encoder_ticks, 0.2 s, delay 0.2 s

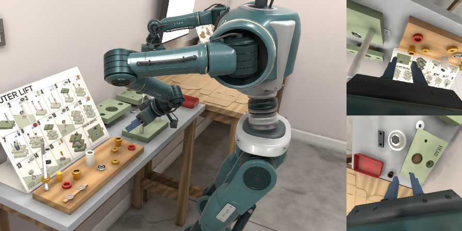R joints 83 61 -97 80 -91 77 -95, 500 -410 138, 0 0 -100, 91 42 0, 30. L joints 82 19 -129 122 -164 83 -55, 406 63 83, 71 -4 -70, 6 100 -1, 38. Torso joints 446. Base. Camera -30 1163 687, 23 -88 -43, -96 -28 7
2993,2737,949,2957,1008,2926,964,30,2984,2263,584,3431,185,2988,1420,38,446,0,0,2048

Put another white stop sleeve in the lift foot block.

2992,2737,949,2957,1008,2926,963,30,3033,2411,565,3419,206,2928,1421,38,446,0,0,2048
